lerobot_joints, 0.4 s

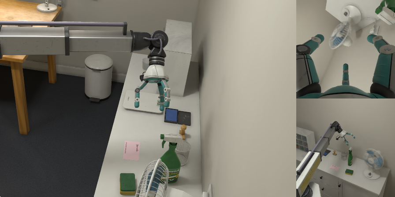R joints 28 210 210 -45 -96 6, 703 -549 1253, -42 -57 -70, 80 -60 0, 118, tips 0 -67 147, 58 34 147, -58 34 147. Torso joints 946. Camera -68 -1303 2077, 56 58 -60, 77 -63 11
{"j1.pos": 28.4, "j2.pos": 209.9, "j3.pos": 209.9, "j4.pos": -45.0, "j5.pos": -95.8, "j6.pos": 6.0, "grip.pos": 83, "thumb_x.pos": 0.0, "thumb_y.pos": -67.0, "thumb_z.pos": 147.0, "index_x.pos": 57.8, "index_y.pos": 33.7, "index_z.pos": 146.9, "middle_x.pos": -57.7, "middle_y.pos": 33.7, "middle_z.pos": 146.9, "t1.pos": 945.7}

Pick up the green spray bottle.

{"j1.pos": 26.4, "j2.pos": 241.9, "j3.pos": 241.9, "j4.pos": -49.4, "j5.pos": -96.3, "j6.pos": 22.4, "grip.pos": 83, "thumb_x.pos": 0.0, "thumb_y.pos": -67.1, "thumb_z.pos": 147.0, "index_x.pos": 58.0, "index_y.pos": 34.0, "index_z.pos": 146.9, "middle_x.pos": -58.0, "middle_y.pos": 33.9, "middle_z.pos": 146.9, "t1.pos": 945.7}
